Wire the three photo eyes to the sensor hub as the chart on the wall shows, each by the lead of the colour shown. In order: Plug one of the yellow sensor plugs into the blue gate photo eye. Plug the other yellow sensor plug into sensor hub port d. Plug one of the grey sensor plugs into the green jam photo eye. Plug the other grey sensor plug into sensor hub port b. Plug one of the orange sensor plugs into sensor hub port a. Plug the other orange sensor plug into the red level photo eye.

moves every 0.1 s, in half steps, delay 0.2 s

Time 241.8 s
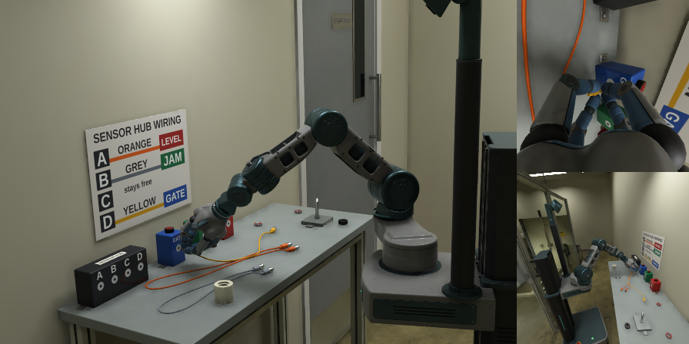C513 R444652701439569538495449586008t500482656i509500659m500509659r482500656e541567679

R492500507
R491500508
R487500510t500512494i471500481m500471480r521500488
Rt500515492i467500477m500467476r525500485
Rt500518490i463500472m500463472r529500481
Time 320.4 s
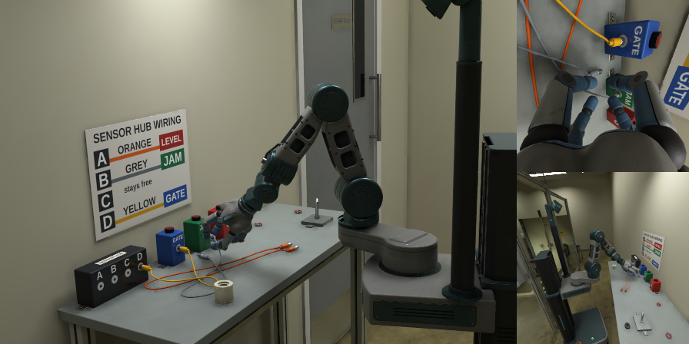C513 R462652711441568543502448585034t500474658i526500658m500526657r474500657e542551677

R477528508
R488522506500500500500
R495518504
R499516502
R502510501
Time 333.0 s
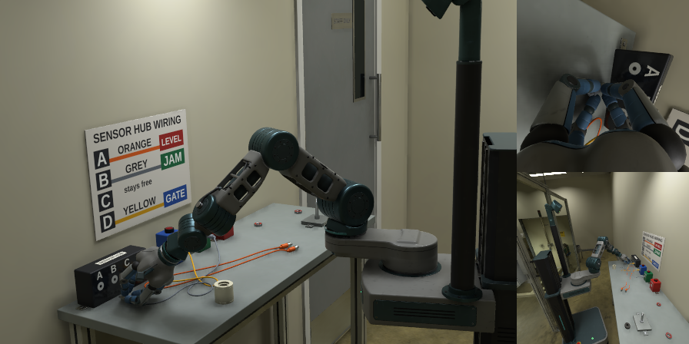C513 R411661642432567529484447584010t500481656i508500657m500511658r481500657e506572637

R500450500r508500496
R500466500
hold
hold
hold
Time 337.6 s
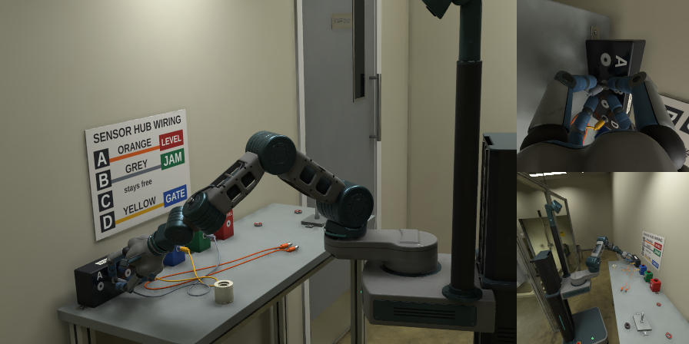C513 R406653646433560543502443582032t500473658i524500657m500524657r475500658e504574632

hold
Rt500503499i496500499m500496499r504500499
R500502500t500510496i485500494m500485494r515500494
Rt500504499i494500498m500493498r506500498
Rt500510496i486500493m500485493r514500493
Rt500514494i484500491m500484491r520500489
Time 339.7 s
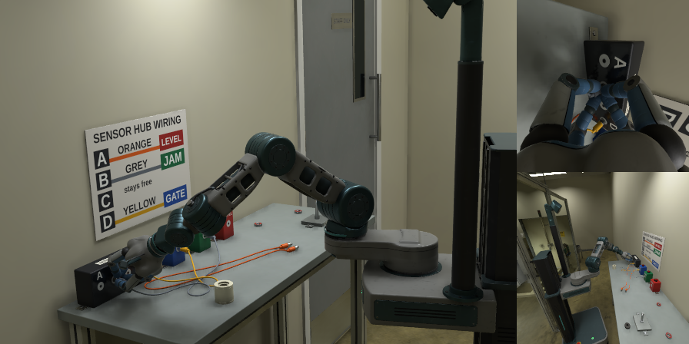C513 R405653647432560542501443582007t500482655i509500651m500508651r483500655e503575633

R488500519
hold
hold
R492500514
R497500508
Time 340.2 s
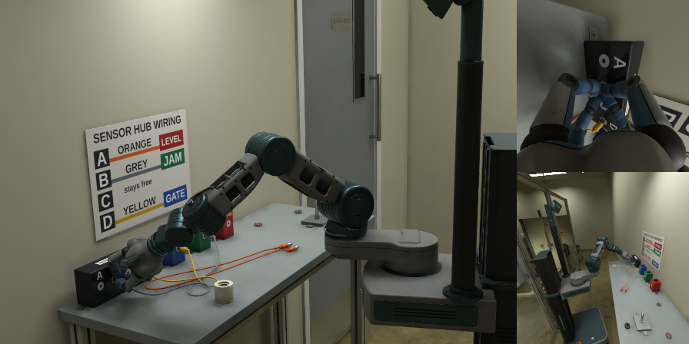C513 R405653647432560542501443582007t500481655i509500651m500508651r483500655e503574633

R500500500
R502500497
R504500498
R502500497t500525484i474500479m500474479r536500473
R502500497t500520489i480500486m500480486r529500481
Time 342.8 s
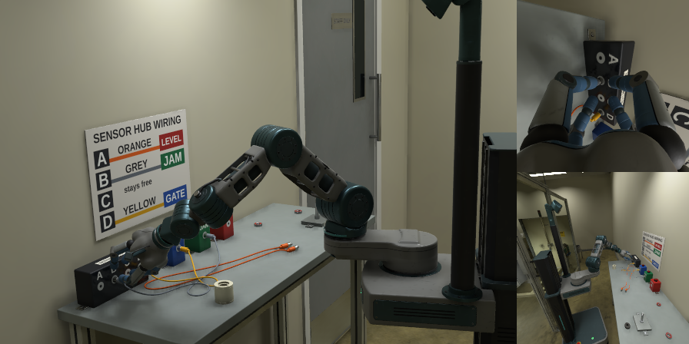C513 R410646644433561542501444583034t500474658i527500658m500527658r474500657e508569632

R522474487
R515484494498502496500
R505492496
hold
R499500502500500500500
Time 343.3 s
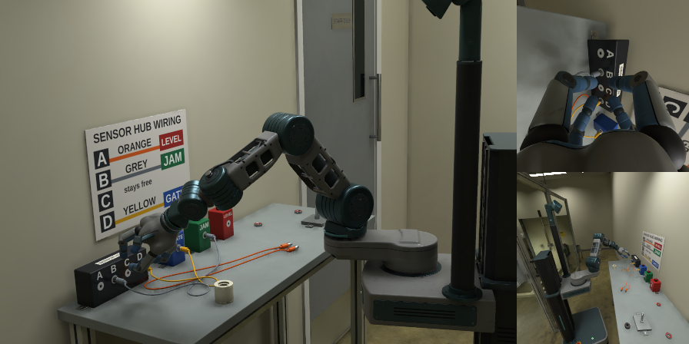C513 R417638640436565540498446584034t500474658i526500658m500527658r474500657e515563633

hold
R503500502
R510500507500506500500
R522500517500514500500
R540500530500526500500
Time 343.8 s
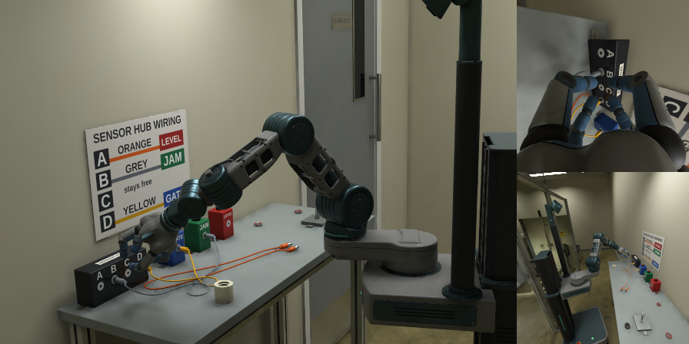C513 R417638640436566540498447584034t500474658i526500658m500527658r474500657e515563633

R559500544500536500500
R580500560500550500500
R597500574500560500500e504502498
R606500581498568499500
R612500588498572499500
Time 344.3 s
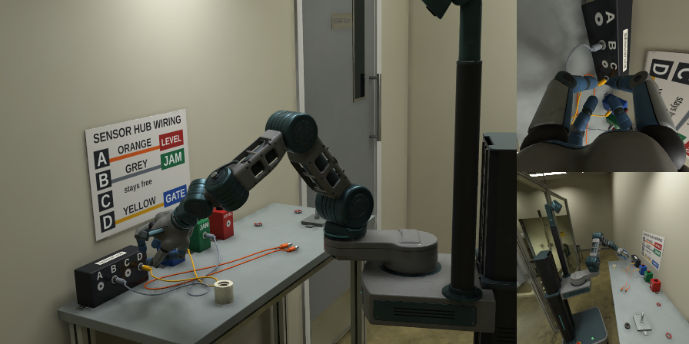C513 R430638650449566555521447582034t500474658i526500658m500527658r474500657e517561632

R613500589500572497500
R614502587501572498500
R613502589501572498500
R613500589500572497500
R613500589498572499500
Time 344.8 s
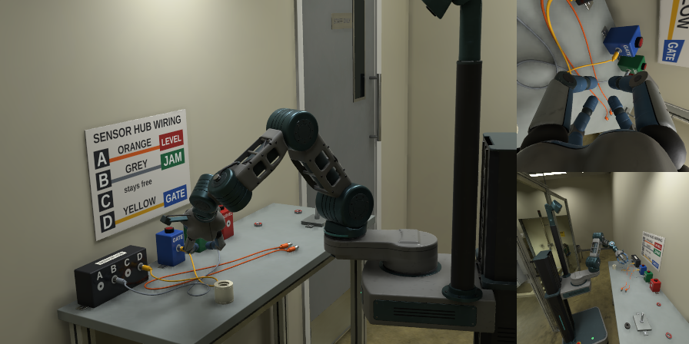C513 R459638672489567574564448556034t500474658i526500658m500527658r474500657e517561636

R613502589498572499500
R615502590498572499500
R614504587498570499500
R606514581500562500500e505494571
R594528572500552500500
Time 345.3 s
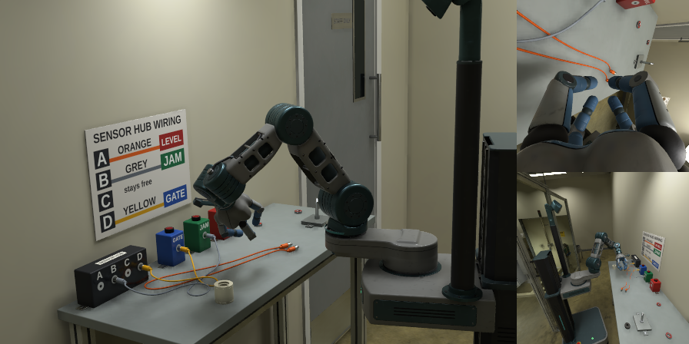C513 R489638695535568565585448508034t500474658i526500658m500527658r474500657e516559650

R569540551498532499500
R545546536498516499500
R526536519
R512522507
R505510504
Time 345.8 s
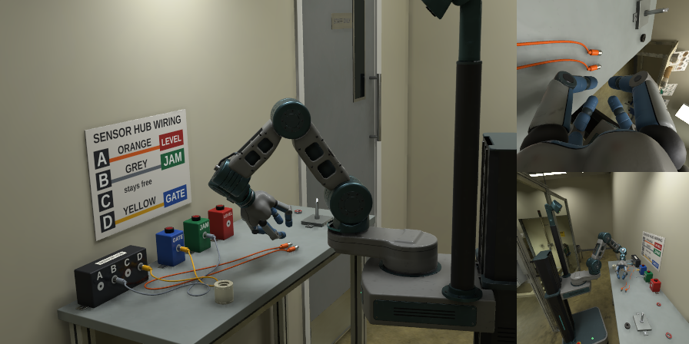C513 R511646711557568547582448476034t500474658i526500658m500527658r474500657e517559665

hold
hold
hold
R506506509
R512516521500502500500
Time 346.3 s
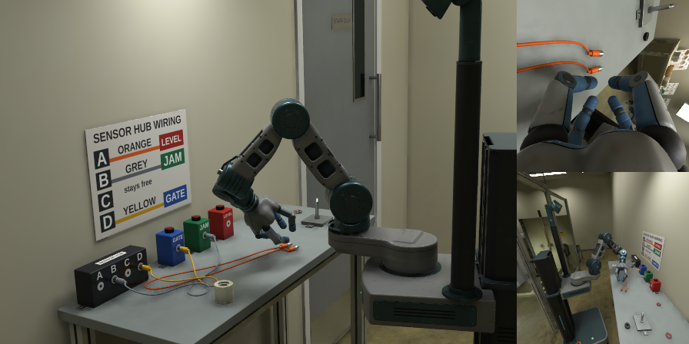C513 R513649712557568547582448476034t500474658i526500658m500527658r474500657e517559667

R518526533
R520532537500502500500
R519534534
R517534528
R512528517
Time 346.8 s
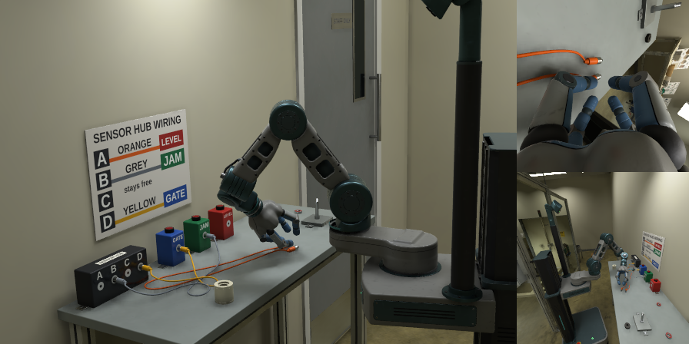C513 R516655719558567546581448474034t500474658i526500658m500527658r474500657e516560671

R508522509
R505518504
R502516501
hold
hold
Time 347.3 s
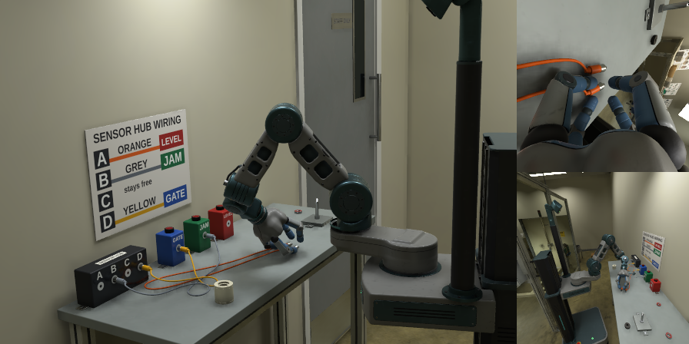C513 R519662723558567546581448474034t500474658i526500658m500527658r474500657e514563675

Rt500498501r498500501
R500504500t500504501i495500500m500494500r503500501
hold
R500504500t500504501i495500500r504500501
Rt500501500i495500500m500494500r499500501
Ri495500500m500494500r498500500
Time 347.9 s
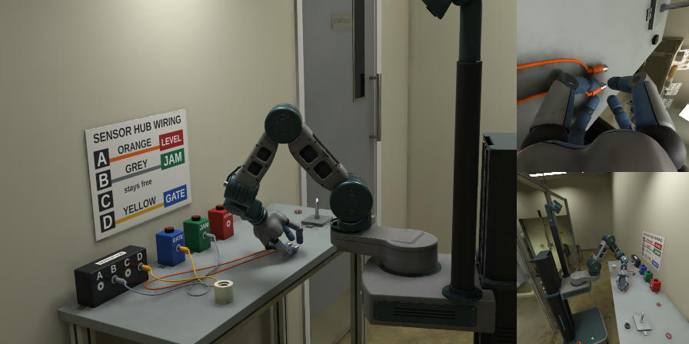C513 R519662722558568546581448474025t500479658i523500658m500523658r478500657e514563675

R499502502i495500500m500494500
Rt500499500i495500500m500494500
Ri495500500m500494500
Ri495500500m500494500
Ri494500500m500494500
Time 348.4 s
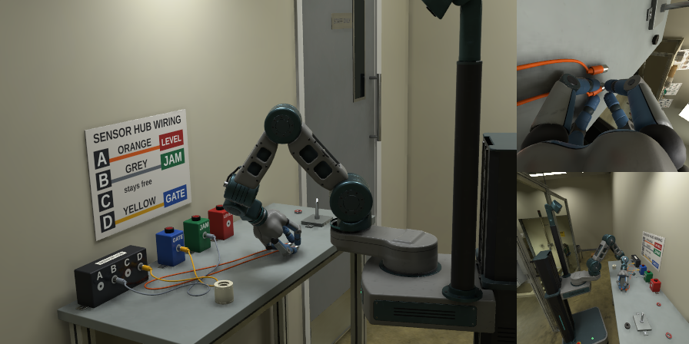C513 R519662723558568546581448474016t500480657i516500658m500514658r479500657e514563675

Ri494500500m500494500
Ri494500499m500493499
Ri492500499m500492499
Ri491500498m500492498
hold
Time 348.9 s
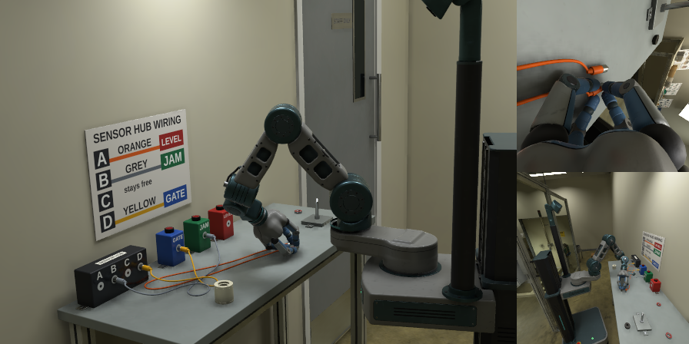C513 R519662723558568546581448474011t500480657i512500659m500510659r479500657e514563675

Rt500503499i490500495m500490495r503500499
Rt500508496i482500489m500481489r511500495
Rt500513494i475500484m500474483r519500491
Ri476500485m500475484r517500492
Rt500506498i483500491m500482490r509500496
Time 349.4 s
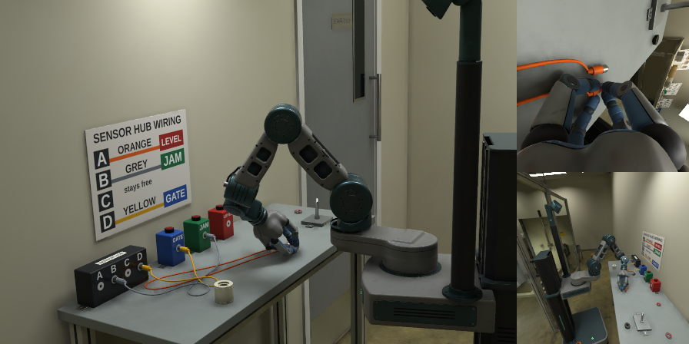C513 R519663723558568546581448474009t500481657i510500660m500509660r480500656e514563675

R500500500t500504498i485500492m500485492r507500497
R500502500r507500497
hold
hold
R500498500t500506498i483500491m500482490r509500496
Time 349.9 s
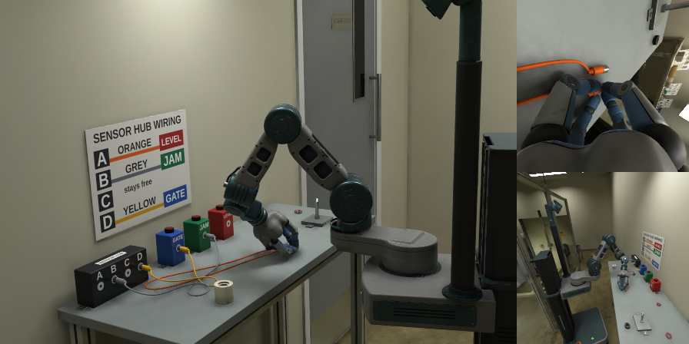C513 R519663723558568546581448474007t500482656i510500660m500508660r481500656e513563675

R500490500t500508497i481500489m500480489r512500495
R500478500t500506497i483500490m500482490r509500496
R500470500t500505498i485500492m500484492r507500497
R501460498
R501452498m500484491
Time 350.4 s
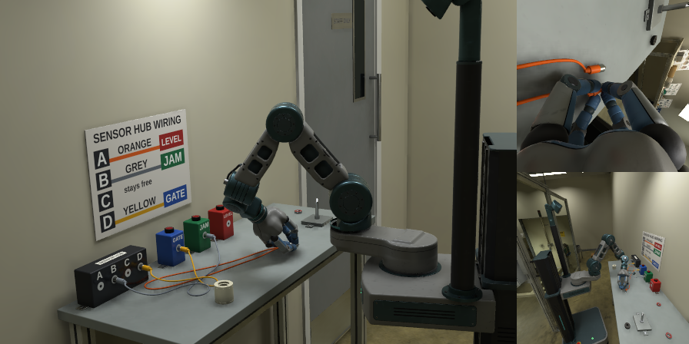C513 R519660723558568546582448474007t500482656i510500660m500508660r481500657e515562675

R501458498
R500478500t500507497i482500490m500482489r510500495
Rt500505497i484500491m500484491r508500496
Rt500505498i484500492
hold
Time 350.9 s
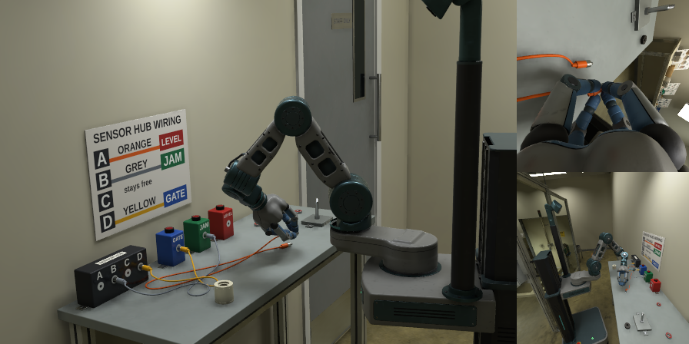C513 R519651722557568546582448474007t500482657i510500660m500508660r480500657e520558673

hold
R491492496500496500500
R481484488499490502500
R469474477498484503500
R457466468496476505500
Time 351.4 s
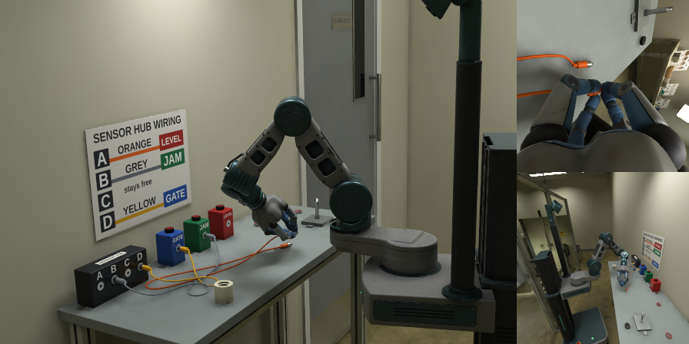C513 R517650722557568547582448476007t500482657i511500660m500508660r480500656e520558673

R438462456496466505500
R423462446496458502500
R408472436497450500500
R398482429500446500500t500506497i483500490m500483490r509500496
R394490424503444500500t500507496i481500489m500481489r511500495
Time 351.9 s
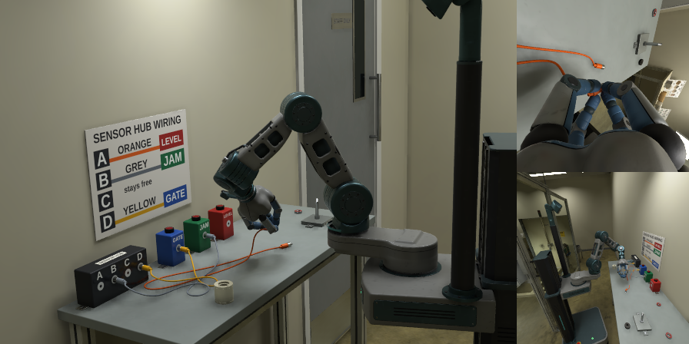C513 R502641711539571558587450502007t500482657i511500660m500508660r480500656e524554664

R394494424503442500500t500506497i483500490m500483490r509500496
R395494427503442500500t500507497i481500489m500481489r511500495
R395494427503442500500t500508497i479500488m500479488r513500494
R396496422502444501500t500510496i477500487m500477486r515500493
R396498418502444501500t500511495i475500485m500475484r517500491
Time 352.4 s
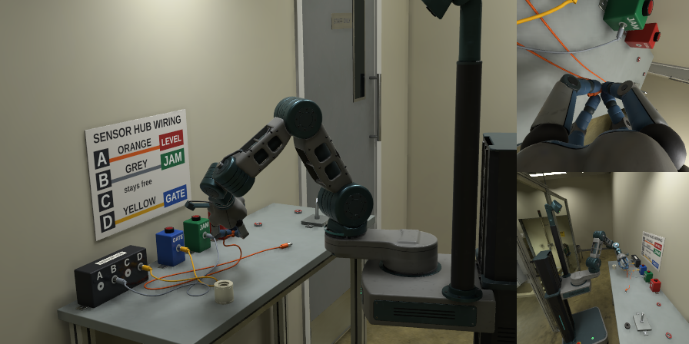C513 R474639692506570571574449544006t500483656i510500660m500508660r480500656e521556649

R400500416502446501500t500512494i473500483m500473483r519500490
R404502411500450503500
R408504406499452502500
R407504404500454500500
R409506405500454500500
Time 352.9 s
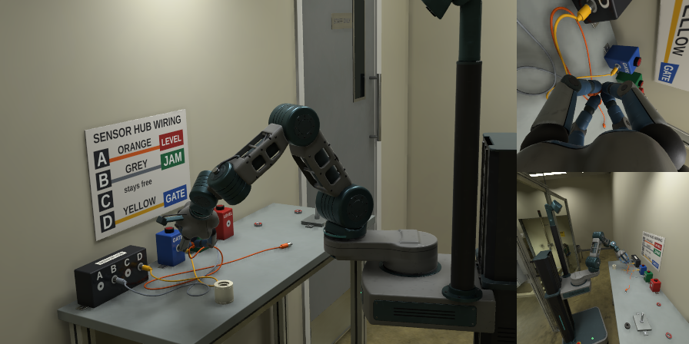C513 R447639669472569567546449572005t500483656i510500660m500507660r481500656e518558638

R409506405500454503500
R409506408500454503500
R411510409499456502500
R417522424499462502500
R427534441499470502500
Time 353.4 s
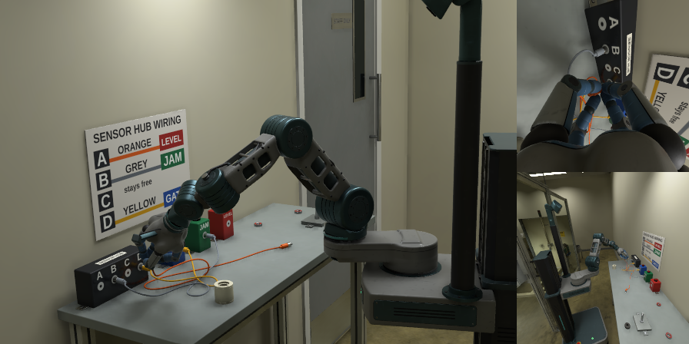C513 R422640644448569551514448584005t500483656i510500660m500507660r481500656e513564629

R443544465499482502500
R459546485
R477536498499496502500e480530503
R487524500
R495510504t500510495i476500486m500476485r516500492
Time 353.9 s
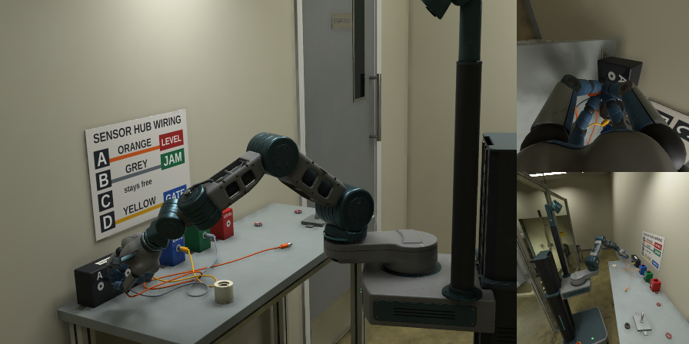C513 R407650631440568541498448585005t500483656i510500660m500507660r481500656e505573624

Rt500505497i482500490m500482490r510500496
Rt500504498i484500492m500485492r507500497
hold
Rm500484491r508500496
hold
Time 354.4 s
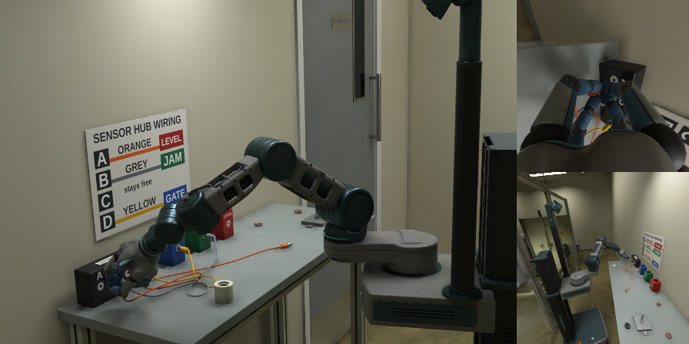C513 R406651632439568540498448585006t500483656i511500660m500508660r480500657e503576624

hold
hold
hold
hold
hold
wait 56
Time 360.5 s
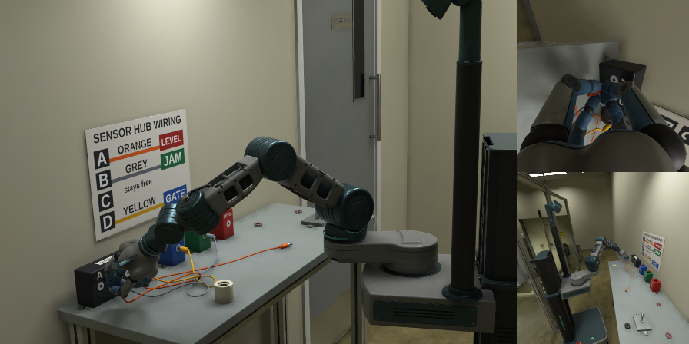C513 R406651632439568540498448585006t500483657i511500660m500508660r480500657e503576624

R492502504502496504500
R486502509504492508500t500506498i483500491m500483491r509500496
R482502511i483500490m500483490
R484500511
R486500509t500506497i482500490m500482490r510500495
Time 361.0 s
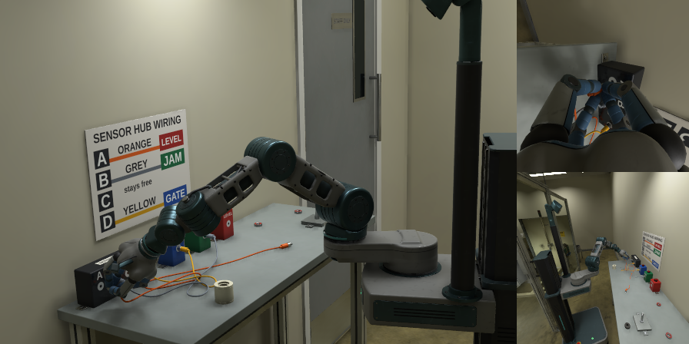C513 R404652632436566539497447585006t500483657i511500660m500508660r480500657e503576625

R490500507
R491500508
R491500508
R490498510
R490498510
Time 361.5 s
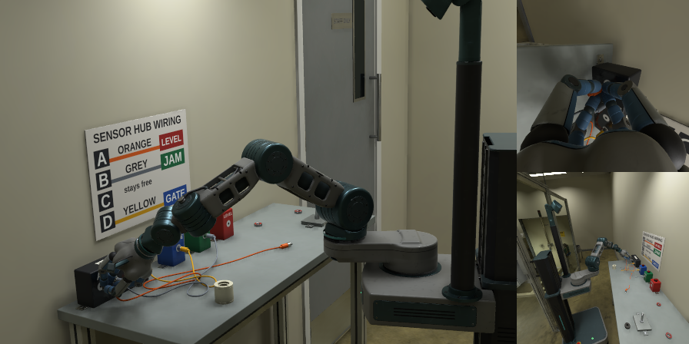C513 R401652635435565539497446584006t500483657i511500660m500508660r480500657e501578626

R491500508t500507497i480500489m500480489r512500495
Rt500509495i477500487m500478486r515500493
Rt500504498i480500489m500480488r507500497
Rt500504498i477500487m500477487r507500497
Rt500498504i491500498m500494498r496500505
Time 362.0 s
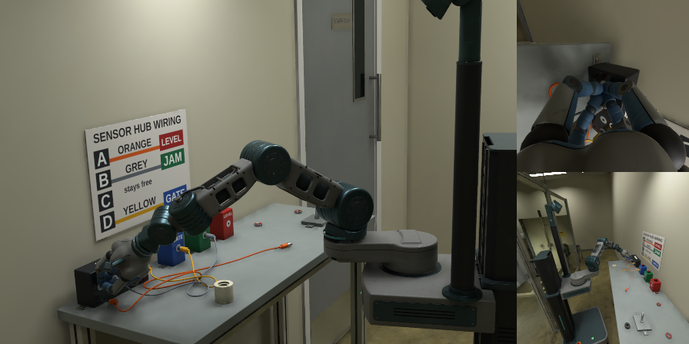C513 R399652636435566539497447584000t500488654i510500660m500507660r488500653e500578627

Ri495500497m500498497r497500504
Rt500500503i495500497r498500503
Rt500504500r503500501
R502500501t500497500i505500497m500507497r499500500
R508498496t500486500i515500497m500517498r488500500
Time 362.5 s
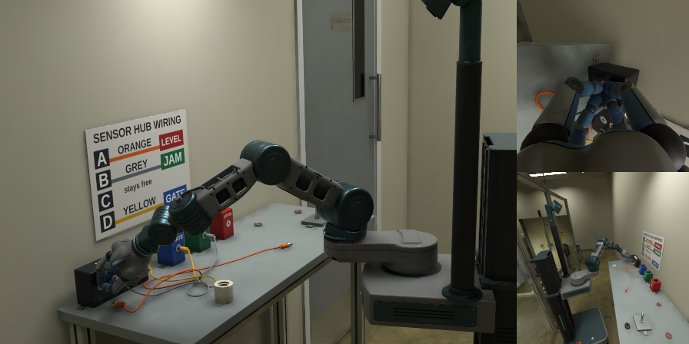C513 R399652636435565539497447584004t500487658i511500661m500510660r485500657e500578627

R518496489
R533494479
R542490474m500505500
R546490472
R547490470500500500500
